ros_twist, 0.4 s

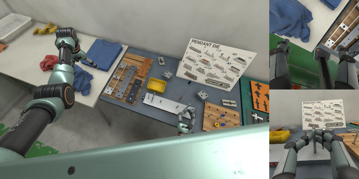R 331 -383 82, 87 -49 5, -49 -87 -1, 5, tips 0 -12 145, 12 10 147, -12 10 146. L 657 238 218, 0 0 -100, 0 -100 0, 126, tips 0 75 145, 12 -74 147, -12 -74 147. Base. Camera 119 -9 807, 50 -7 -87, -14 -99 0

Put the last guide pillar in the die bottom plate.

right_twist: {linear: {x: -0.001, y: 0.000, z: 0.004}, angular: {x: 0.00, y: -0.02, z: 0.00}}
right_gripper: {position: 0.000}
right_thumb: {thumb_x: 0.000, thumb_y: 0.000, thumb_z: 0.000}
right_index: {index_x: 0.000, index_y: 0.000, index_z: 0.000}
right_middle: {middle_x: 0.000, middle_y: 0.000, middle_z: 0.000}
left_twist: {linear: {x: 0.000, y: 0.000, z: 0.000}, angular: {x: 0.00, y: 0.00, z: 0.00}}
left_gripper: {position: 0.126}
left_thumb: {thumb_x: 0.000, thumb_y: 0.000, thumb_z: 0.000}
left_index: {index_x: 0.000, index_y: 0.000, index_z: 0.000}
left_middle: {middle_x: 0.000, middle_y: 0.000, middle_z: 0.000}
cmd_vel: {linear: {x: 0.000, y: 0.000}, angular: {z: 0.000}}
